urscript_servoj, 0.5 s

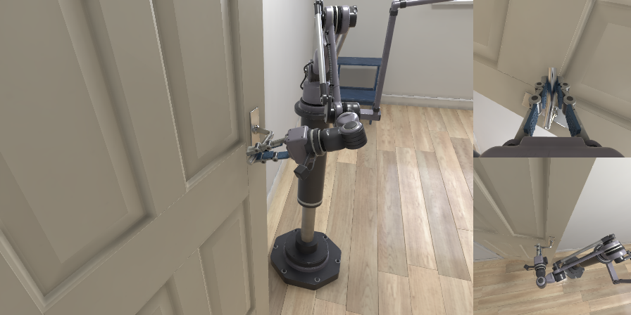R joints -14 46 127 -70 104 -9, 539 -84 1002, 0 -94 -34, 24 -33 91, 15. Camera 1202 124 1448, -78 -31 -55, -33 94 -7
servoj([-0.2517, 0.8094, 2.2127, -1.2133, 1.8074, -0.1505])
rq_move(219)

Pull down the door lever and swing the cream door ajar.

servoj([-0.3300, 0.9065, 2.1110, -1.2802, 1.8907, 0.0890])
rq_move(255)
